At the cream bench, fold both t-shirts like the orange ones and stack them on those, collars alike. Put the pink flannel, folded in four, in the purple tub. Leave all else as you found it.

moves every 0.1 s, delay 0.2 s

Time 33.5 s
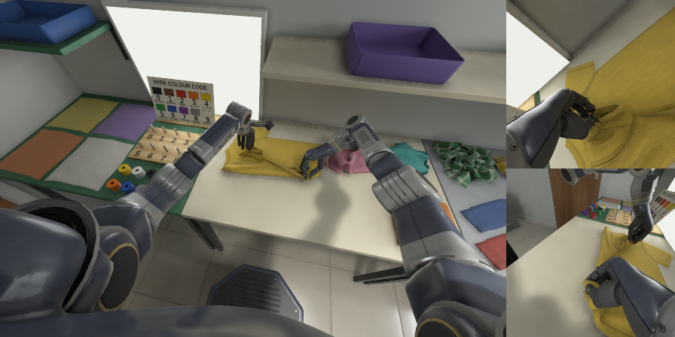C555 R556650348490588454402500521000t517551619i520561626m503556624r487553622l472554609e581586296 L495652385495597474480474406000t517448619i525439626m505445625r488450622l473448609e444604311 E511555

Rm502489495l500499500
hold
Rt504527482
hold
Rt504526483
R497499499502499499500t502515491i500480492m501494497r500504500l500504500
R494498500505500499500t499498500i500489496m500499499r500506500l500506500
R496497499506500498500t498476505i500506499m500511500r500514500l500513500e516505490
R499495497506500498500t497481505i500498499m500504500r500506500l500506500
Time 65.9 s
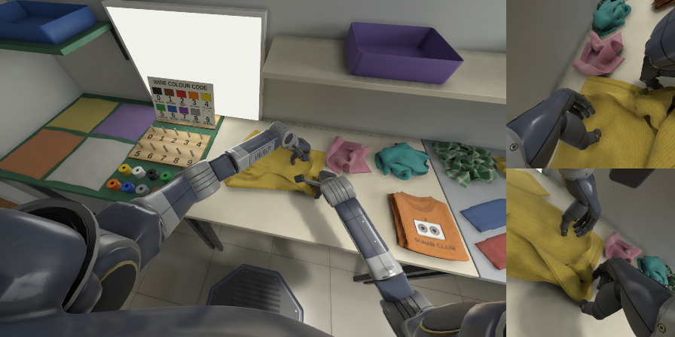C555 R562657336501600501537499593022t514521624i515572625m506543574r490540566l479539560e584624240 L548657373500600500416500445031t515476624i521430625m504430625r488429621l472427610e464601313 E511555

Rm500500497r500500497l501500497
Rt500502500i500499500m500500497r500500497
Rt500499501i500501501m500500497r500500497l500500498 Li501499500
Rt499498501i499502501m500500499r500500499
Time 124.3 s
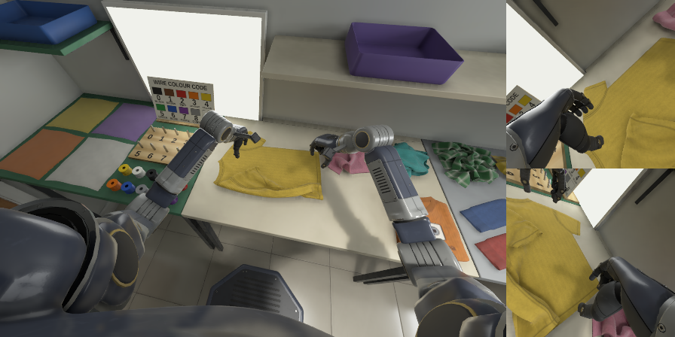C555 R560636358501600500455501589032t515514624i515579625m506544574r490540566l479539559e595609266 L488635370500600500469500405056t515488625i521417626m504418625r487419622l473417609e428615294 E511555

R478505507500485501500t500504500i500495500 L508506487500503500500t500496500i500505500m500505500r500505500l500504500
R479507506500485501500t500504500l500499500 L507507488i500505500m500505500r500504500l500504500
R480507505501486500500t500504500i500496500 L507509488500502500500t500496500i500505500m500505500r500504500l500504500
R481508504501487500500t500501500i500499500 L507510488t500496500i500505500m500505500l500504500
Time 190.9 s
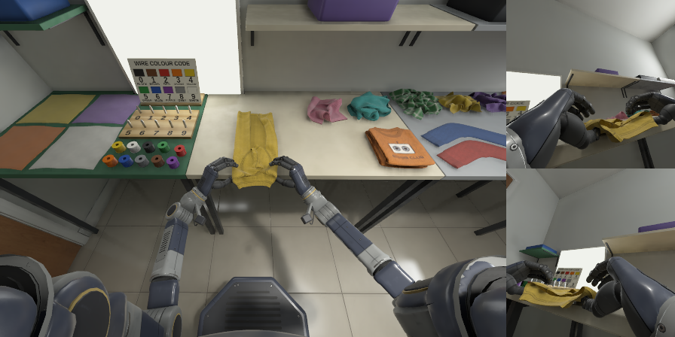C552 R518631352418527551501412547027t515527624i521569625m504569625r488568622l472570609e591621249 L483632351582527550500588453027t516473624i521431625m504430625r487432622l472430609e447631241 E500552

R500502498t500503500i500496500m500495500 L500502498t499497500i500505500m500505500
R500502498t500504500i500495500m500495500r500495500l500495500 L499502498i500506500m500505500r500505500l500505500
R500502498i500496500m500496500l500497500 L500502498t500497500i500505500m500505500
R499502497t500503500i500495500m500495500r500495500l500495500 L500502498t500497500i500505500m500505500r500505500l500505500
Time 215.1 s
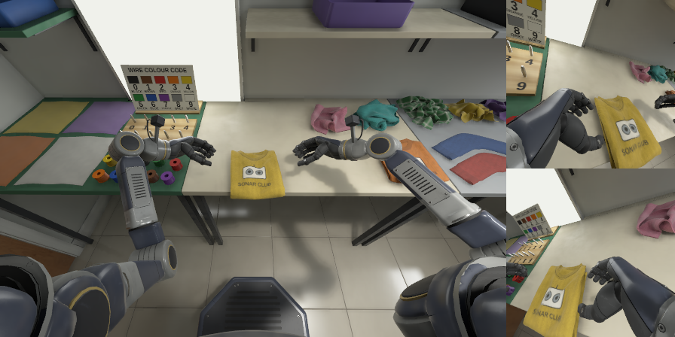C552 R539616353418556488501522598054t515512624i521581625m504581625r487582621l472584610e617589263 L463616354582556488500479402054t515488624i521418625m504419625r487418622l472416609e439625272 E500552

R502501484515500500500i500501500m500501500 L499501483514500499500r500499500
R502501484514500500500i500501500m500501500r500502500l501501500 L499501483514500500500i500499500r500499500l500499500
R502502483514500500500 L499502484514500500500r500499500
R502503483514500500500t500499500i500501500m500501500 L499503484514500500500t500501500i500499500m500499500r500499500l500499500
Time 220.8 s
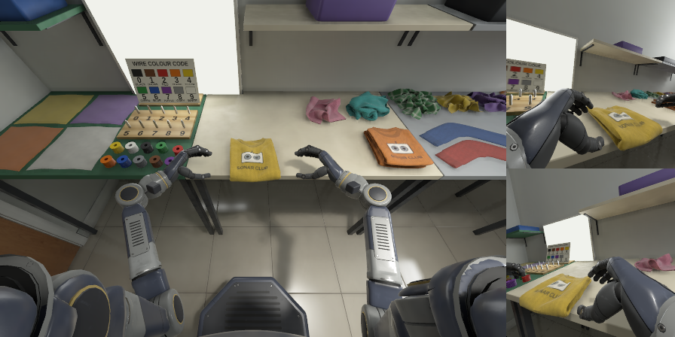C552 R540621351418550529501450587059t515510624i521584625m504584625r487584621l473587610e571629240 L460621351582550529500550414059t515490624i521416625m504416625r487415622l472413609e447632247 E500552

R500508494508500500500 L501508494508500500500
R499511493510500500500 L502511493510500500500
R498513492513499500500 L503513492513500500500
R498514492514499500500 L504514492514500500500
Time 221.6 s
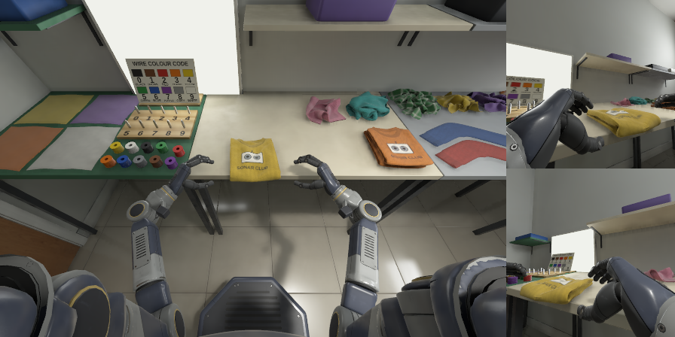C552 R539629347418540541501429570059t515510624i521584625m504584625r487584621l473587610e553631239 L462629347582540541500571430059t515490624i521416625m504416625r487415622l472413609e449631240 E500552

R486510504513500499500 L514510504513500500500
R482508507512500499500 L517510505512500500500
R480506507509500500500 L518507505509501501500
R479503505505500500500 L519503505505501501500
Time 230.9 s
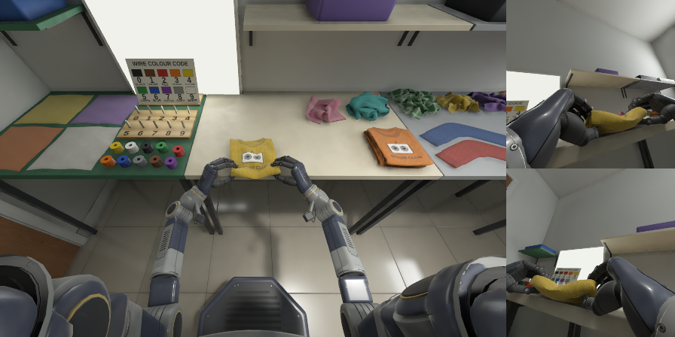C552 R519631354418527551500412547017t516529624i521561625m504561625r487561621l472563610e562631242 L483631352582527550500588453016t515470624i521439626m504439625r487439622l472437610e447632242 E500552

Rt500505500 L500501498t500494498i500504498m500502499r500506500l501505500
Rt500503500i500498500r500497500l500497500 Lt501485495i499509497m500505498r500507500l501506500
R500500499t501512497i500493498m500496499r500494500l500494500 Lt502480493i499512496m500506498
Rt502520493i499487496m500493498r500493500l500494500 Lt502483494
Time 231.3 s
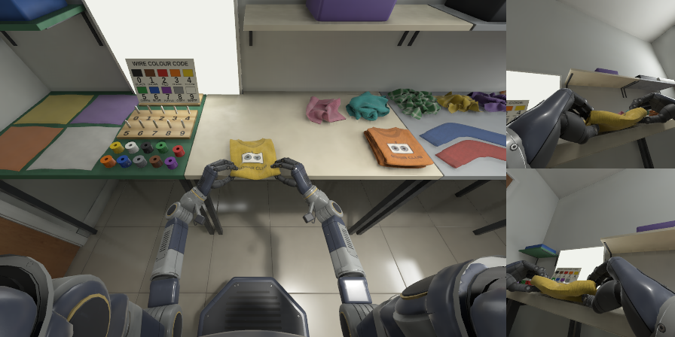C552 R519632353418527551500412547011t515533625i521559626m504558625r487558621l472560610e561631242 L483632352582527550500588453008t515465624i521443625m504442625r487444622l472442610e447632241 E500552

Ri499489496l500495500 Li499509497
Rt501513495i499491497r500496500 Lt501487496r500502499l500502500
Rt501510497i500493498m501497499 Lt501490497i500507498m501503499
Rt501507498i500495498l501499500 Lt501493498i500505499
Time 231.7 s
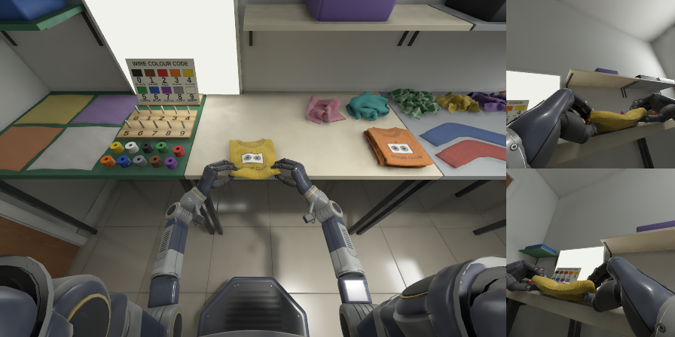C552 R519632353418527551500412547004t515536624i521556625m504555625r487552622l472553610e561631242 L483632352582527550500588453004t515463624i521444625m504444625r487448622l473446610e447632241 E500552

Ri500494498 Lt501492498i500506499
Rt501516494i499490496m500495498r500498499 Lt502484494i499510496m500505498r500502500
Rt502525490i499486495m500493497 Lt503475490i499515494m500507497l500501500
Lm500507497
hold
Rt503525490i499485494m500493497r501498500l500499500 Lt503475489m500507497
Li499515494r501502500l500501500
Rt503526489m501492497r501497499l500498500
Ri498485494 Lm501508497
hold
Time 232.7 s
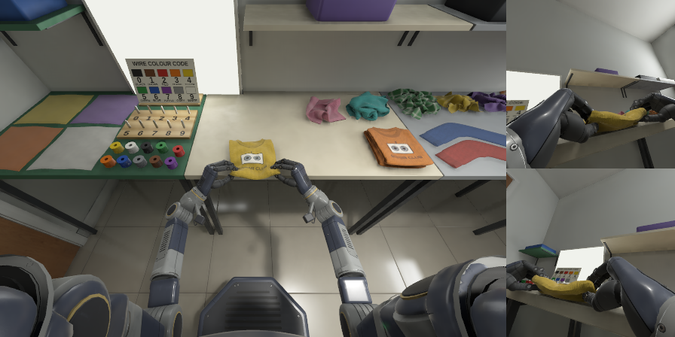C552 R519632353418527551500412547003t516536624i522555626m503554625r487551623l473551610e561631242 L483632352582527550500588453003t515463624i521445626m504445625r487450622l473449610e447632241 E500552

Lt503475489
Ri499484494m500492496 Li499516494
hold
Lt502474489
Rt503527489r500497499 Lr500502499l500501500
Rl500499499
hold
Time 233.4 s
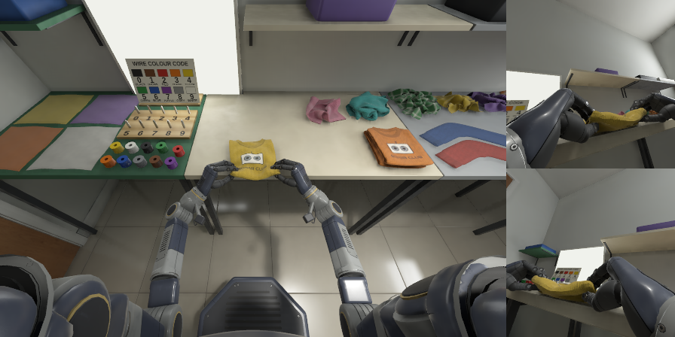C552 R519632353418527551500412547003t515536624i521554626m504554625r487550622l473550610e561631242 L483632352582527550500588453003t516464624i523446626m504445625r487451622l472450610e447632241 E500552

hold
hold
hold
Ri499484493
hold
Rm501491496
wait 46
R500495499 L500495499501500500500
R501490499 L499490500
R501486500501500500500 L499486500501500500500
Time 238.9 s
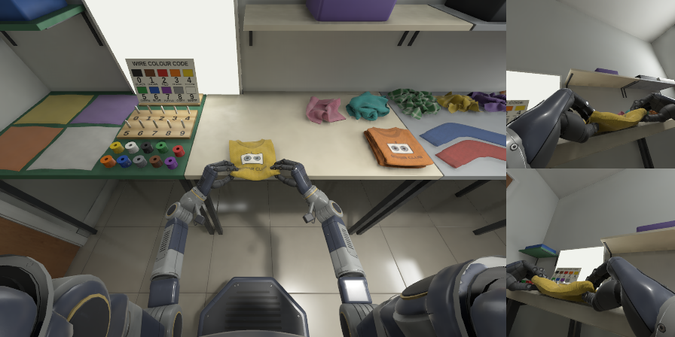C552 R519632353418527551500412547003t516535625i523554626m505554626r487550622l473549609e561631242 L483632352582527550500588453003t516464624i523446626m504445625r487451622l472451610e447632241 E500552

R500482500502500500500 L499482501
R500477501e507499501 L499477502501500500500
R500474502502500500500 L499474504502500500500
R501473503 L499473505502500500500
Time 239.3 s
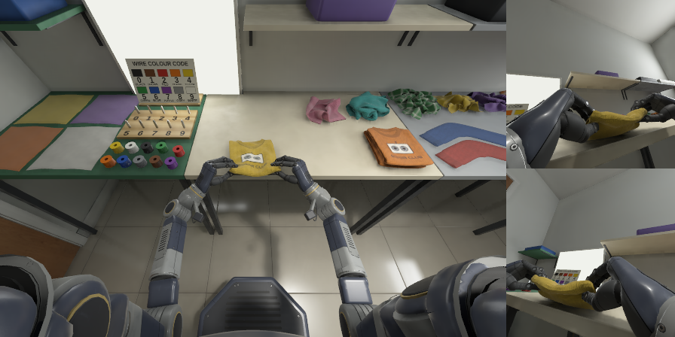C552 R520626354418526551500411546003t516535625i523554626m505553626r487549622l473549609e561631242 L482626352582526551500589454003t516464624i523446626m504445625r487452622l472451610e447632241 E500552

R500473505502500500500 L500473505502500500500
R500474507 L500474507502500500500
R500475508502500500500 L500475509502500500500
R500475510 L500475511
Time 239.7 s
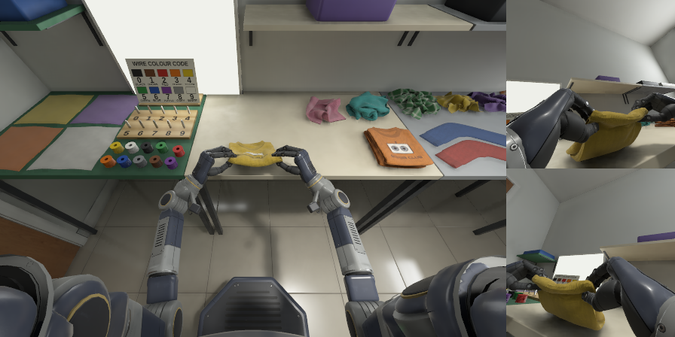C552 R520615356418525552500410544003t516535625i523554626m505553626r487549622l473549609e566630244 L482615355582525551500590456003t516464624i523446626m504445625r487452622l472451610e447632244 E500552

R500475512502500501500 L500475512501500500500
R500476513e519493519 L500475512502500500500
R500476513501501500500e518491519 L500476512
R500476512e515491519 L500476512
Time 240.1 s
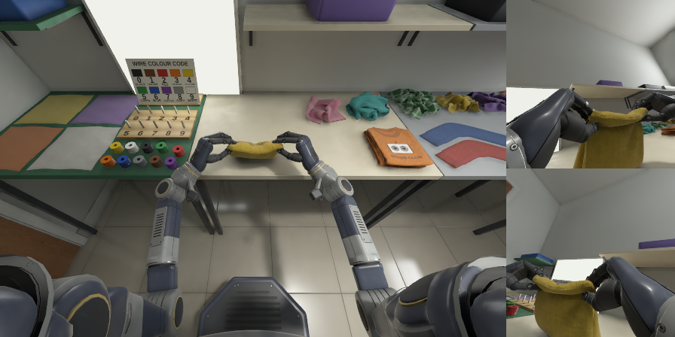C552 R520604360418524552500409541003t516535625i523554626m505553626r487549622l473549609e573628250 L482604360582524552499591458003t516464624i523446626m504445625r487452622l472451610e446631250 E500552

R500475512 L499475512
R500475512 L499476512
R500476512 L500476512
R500476512 L500476513
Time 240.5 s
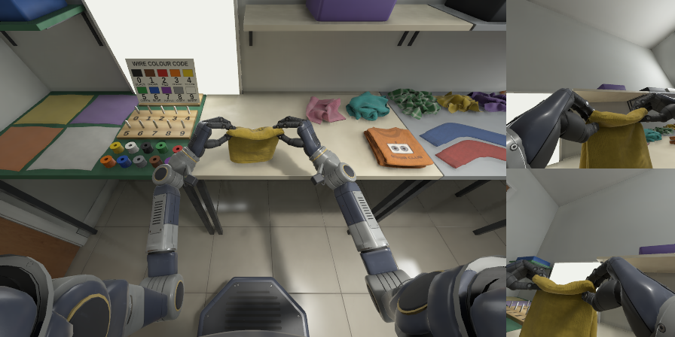C552 R520594366418524553500409541003t516535625i523554626m505553626r487549622l473549609e580624258 L482594365582524552499591459003t516464624i523446626m504445625r487452622l472451610e445630258 E500552

R500476512 L499476513
R500479511 L499479511
R500483509 L499483509
R500487506 L500487507
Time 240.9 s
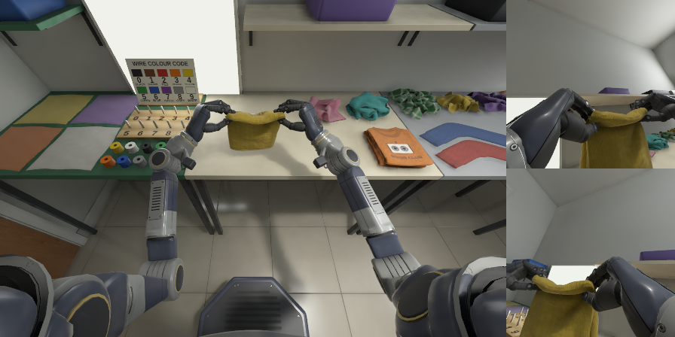C552 R520584372418524553500409541003t516535625i523554626m505553626r487549622l473549609e585620267 L482584371582524552499591459003t516464624i523446626m504445625r487452622l472451610e443628266 E500552

R500490504 L500490504
R500494502 L500494501
hold
hold
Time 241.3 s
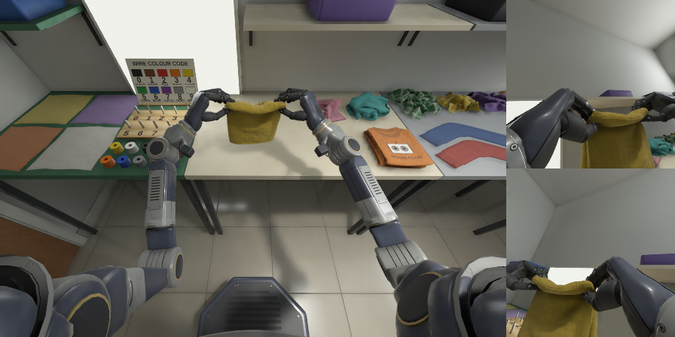C552 R520578376418524553500409541003t516535625i523554626m505553626r487549622l473549609e587616272 L482578375582524552500591459003t516464624i523446626m504445625r487452622l472451610e443626272 E500552

hold
hold
hold
hold
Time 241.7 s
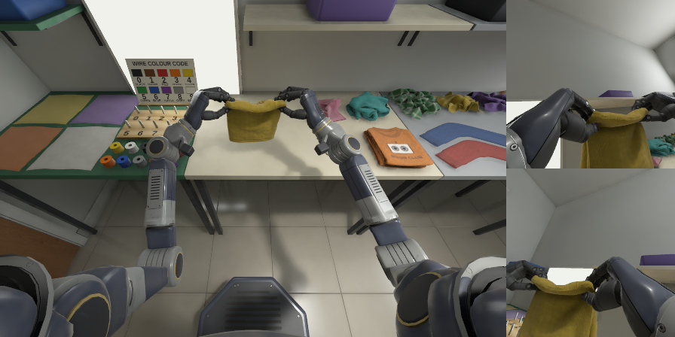C552 R520577376418523553500409541003t516535625i523554626m505553626r487549622l473549609e587616272 L482577375582524552500591459003t516464624i523446626m504445625r487452622l472451610e442626272 E500552

hold
hold
hold
hold
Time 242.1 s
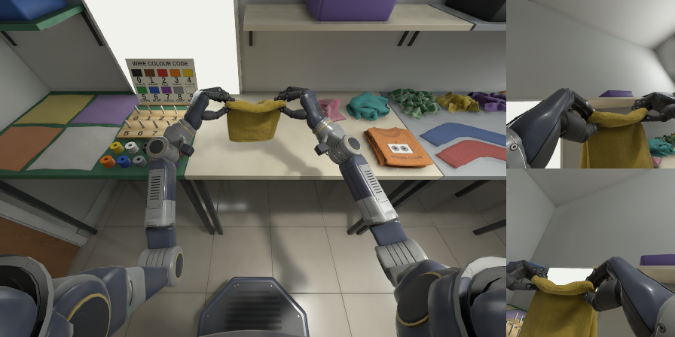C552 R520577376418523553500409541003t516535625i523554626m505553626r487549622l473549609e587616272 L482577375582524552500591459003t516464624i523446626m504445625r487452622l472451610e442626272 E500552

hold
hold
B500498500
B501494500
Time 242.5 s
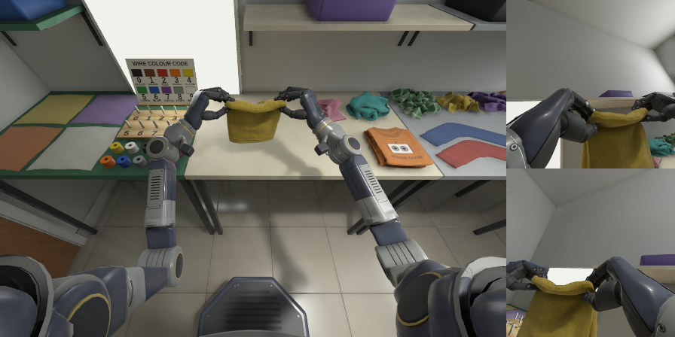C552 R520577376418523553500409541003t516535625i523554626m505553626r487549622l473549609e587616272 L482577375582524552500591459003t516464624i523446626m504445625r487452622l472451610e442626272 E500552

B502487500
B502479500
B503471500
B504464500
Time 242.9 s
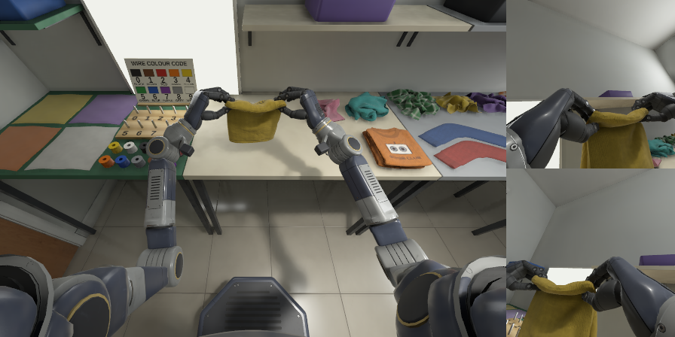C552 R520577376418524553500409541003t516535625i523554626m505553626r487549622l473549609e588616272 L482577375582523552500591459003t516464624i523446626m504445625r487452622l472451610e443626272 E500552

B505459500
B505453500
B506448499
B507443499
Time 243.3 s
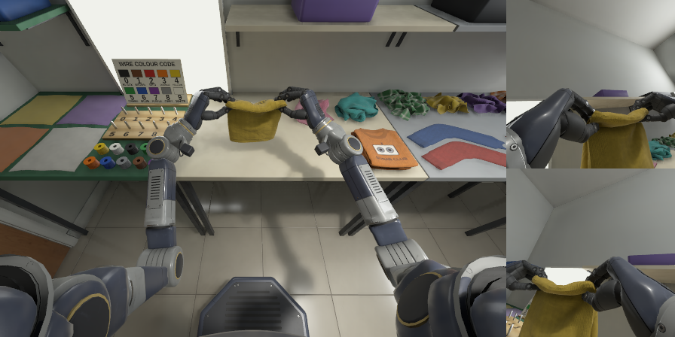C552 R520577376418523553500409541003t516535625i523554626m505553626r487549622l473549609e587616272 L482577375582524552500591459003t516464624i523446626m504445625r487452622l472451610e443626272 E500552

B507440500
B507436500
B508433500
B508431500
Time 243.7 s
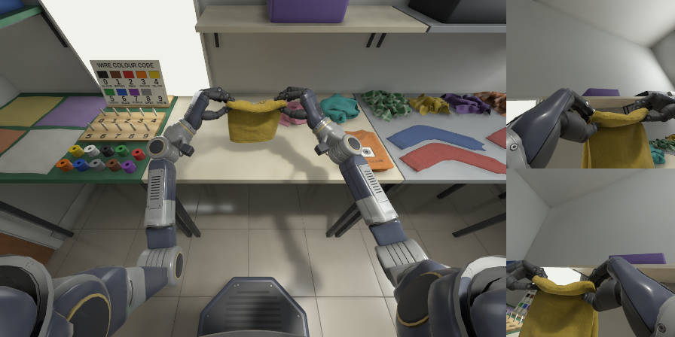C552 R520577376418523553500409541003t516535625i523554626m505553626r487549622l473549609e587616272 L482577375582524552500591459003t516464624i523446626m504445625r487452622l472451610e443626272 E500552

B508430500
B508429499
B508429499
B508430500
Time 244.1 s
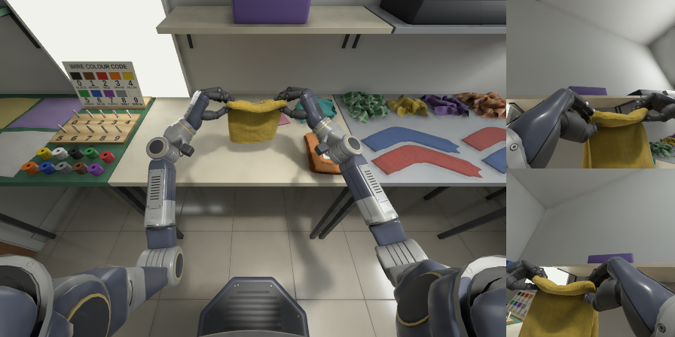C552 R520577376418523553500409541003t516535625i523554626m505553626r487549622l473549609e587616272 L482577375582524552500591459003t516464624i523446626m504445625r487452622l472451610e442626272 E500552

B508432500
B507434500
B507438499
B507442500
